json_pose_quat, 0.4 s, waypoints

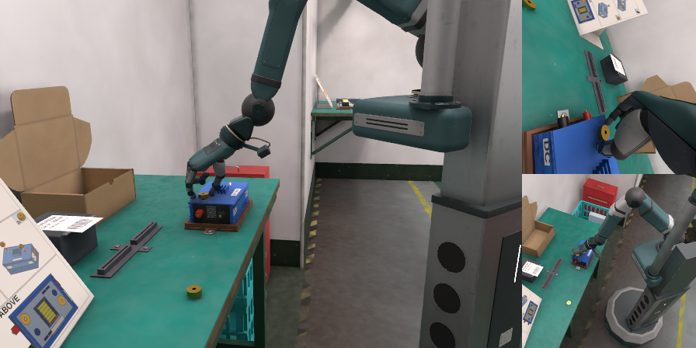R 327 474 80, 31 1 -95, 14 99 5, 17, tips 11 25 124, 16 70 125, 6 43 74. Base. Camera -556 841 376, 83 -50 -26, -52 -86 -1
{"arm": {"position": [0.327, 0.474, 0.080], "rotation": [0.157, 0.075, 0.985, 0.015], "gripper": 0.017, "thumb": [0.011, 0.025, 0.124], "index": [0.016, 0.070, 0.125], "middle": [0.006, 0.043, 0.074]}, "base": [0.000, 0.000, 0.000]}

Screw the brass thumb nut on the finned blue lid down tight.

{"arm": {"position": [0.326, 0.473, 0.080], "rotation": [0.157, 0.072, 0.985, 0.016], "gripper": 0.011, "thumb": [0.015, 0.030, 0.124], "index": [0.015, 0.067, 0.125], "middle": [0.006, 0.043, 0.073]}}
